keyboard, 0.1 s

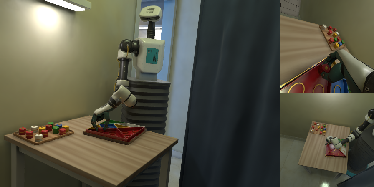R -188 360 1103, 0 100 0, -99 0 -13, 25, tips 16 25 125, 24 64 126, 6 65 125, -10 43 56, -22 42 51. Base. Camera 1206, 1 14 99, 100 -9 0

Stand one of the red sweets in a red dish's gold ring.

> f2 x15
